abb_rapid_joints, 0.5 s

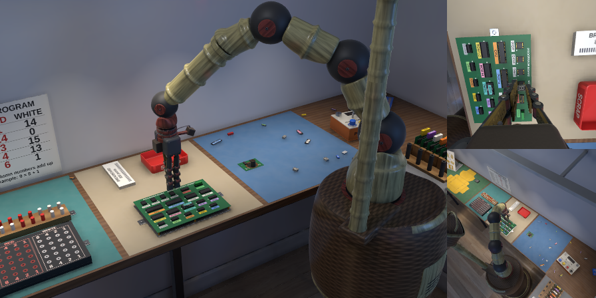R joints -28 29 27 80 0 44 -47, 596 301 68, 0 0 -100, 96 -26 0, 18. Torso joints 248. Base. Camera -520 1213 990, 60 -63 -49, -73 -69 -1
MoveAbsJ [-28.0,28.6,27.4,79.5,-0.1,44.4,-46.7], vmax, fine, tool0;
g_MoveTo 17.8;
Set_torso [248.4];
Set_base [0.0,0.0,0.0];

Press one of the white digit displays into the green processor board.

MoveAbsJ [-28.0,29.3,27.8,79.3,0.1,43.3,-46.7], vmax, fine, tool0;
g_MoveTo 0.0;
